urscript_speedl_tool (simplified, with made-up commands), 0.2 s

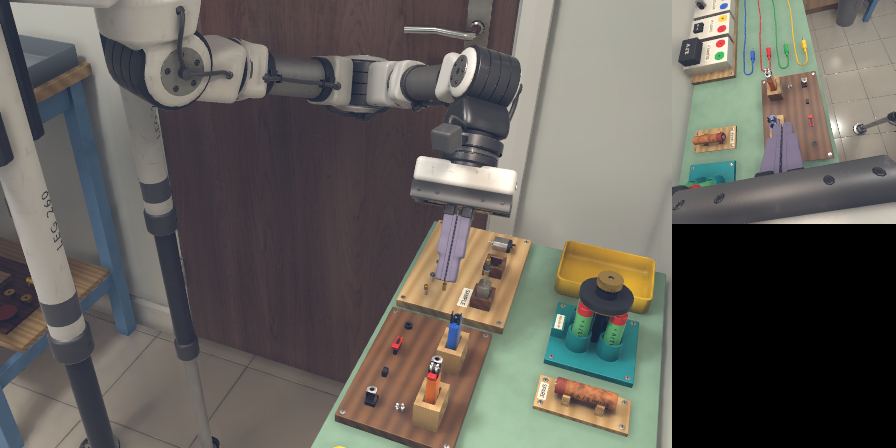R 125 487 610, -20 77 -61, -95 0 32, 0. Camera 606, 0 57 82, 100 0 0

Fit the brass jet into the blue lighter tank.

speedl(in_tool([0.006, -0.077, 0.055, -0.19, 0.00, 0.21]), a=5)
rq_move(254)
